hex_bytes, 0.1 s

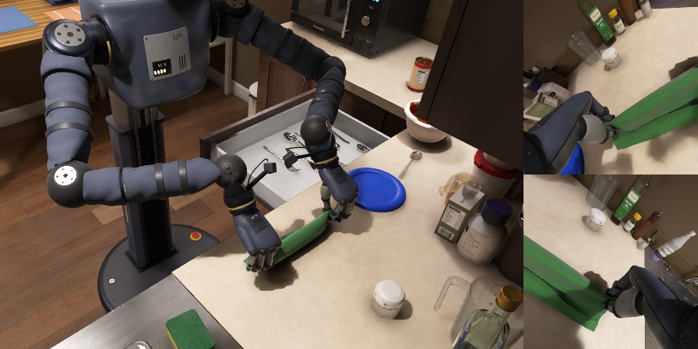R 57 789 664, 1 100 0, 67 -1 -75, 0, tips 16 37 126, 22 52 126, 4 50 127, -13 47 122, -27 49 109. L 228 788 813, 0 100 -1, -67 0 75, 0, tips 14 -38 126, 22 -50 125, 4 -51 126, -12 -47 121, -28 -49 109. Base. Camera 1741, 4 63 77, 100 -7 0

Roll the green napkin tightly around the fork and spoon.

800800800800800800FFF800800800800800800800800800800800800800800800800800800800800800FFF800800800800800800800800800800800800800800800800800800
